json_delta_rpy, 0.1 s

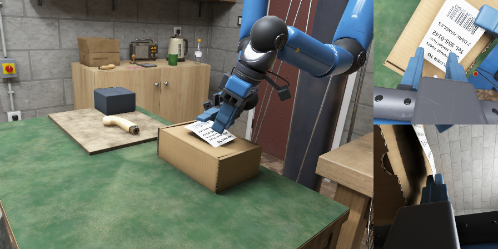R 530 21 927, 98 17 -11, 11 2 99, 0. L 556 114 949, 17 -31 -94, -91 -42 -2, 36. Base. Camera 1055 574 1179, -61 -72 -33, -77 63 6

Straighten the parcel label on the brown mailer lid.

{"right": {"position": {"x": 0.3, "y": 0.1, "z": -1.9}}, "left": {"position": {"x": 0.0, "y": -3.4, "z": -7.2}}}
